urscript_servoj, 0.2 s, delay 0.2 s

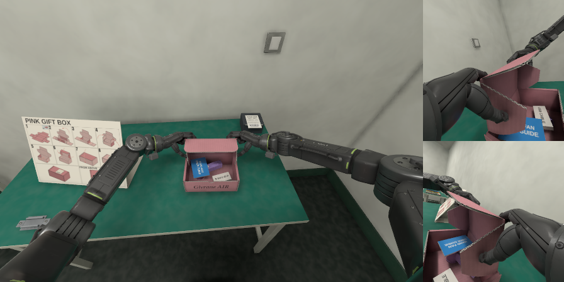R joints 72 42 -101 75 4 29 95, 591 -84 182, 0 67 -74, 66 56 50, 62, tips 12 2 104, 20 77 105, 5 76 105, -8 34 56, -18 33 50. L joints 33 28 -30 78 99 -50 -38, 587 88 181, 2 -67 -75, -68 54 -50, 62, tips 12 -2 105, 20 -77 105, 5 -76 105, -8 -34 55, -18 -32 50. Torso joints 810. Base. Camera 136 0 682, 70 0 -71, 0 -100 0
servoj([1.2633, 0.7267, -1.7654, 1.3024, 0.0657, 0.5061, 1.6600]) # right
rq_move(59) # right
set_thumb([0.012, 0.002, 0.104]) # right
set_index([0.020, 0.077, 0.105]) # right
set_middle([0.005, 0.076, 0.105]) # right
set_ring([-0.008, 0.034, 0.056]) # right
set_little([-0.018, 0.033, 0.050]) # right
servoj([0.5737, 0.4929, -0.5168, 1.3588, 1.7304, -0.8689, -0.6647]) # left
rq_move(59) # left
set_thumb([0.012, -0.002, 0.105]) # left
set_index([0.020, -0.077, 0.105]) # left
set_middle([0.005, -0.076, 0.105]) # left
set_ring([-0.008, -0.034, 0.055]) # left
set_little([-0.018, -0.032, 0.050]) # left
set_torso([0.810])
set_base([0.000, 0.000, 0.0000])

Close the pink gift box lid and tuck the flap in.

servoj([1.1605, 0.7708, -1.7204, 1.3732, 0.0755, 0.4723, 1.5671]) # right
rq_move(62) # right
set_thumb([0.014, 0.003, 0.104]) # right
set_index([0.020, 0.076, 0.105]) # right
set_little([-0.017, 0.033, 0.051]) # right
servoj([0.4588, 0.5110, -0.4962, 1.4213, 1.7431, -0.8380, -0.7176]) # left
rq_move(86) # left
set_thumb([0.013, -0.010, 0.105]) # left
set_index([0.020, -0.071, 0.106]) # left
set_middle([0.005, -0.072, 0.105]) # left
set_ring([-0.009, -0.034, 0.055]) # left
set_little([-0.017, -0.032, 0.049]) # left
set_base([0.000, 0.000, -0.0002])
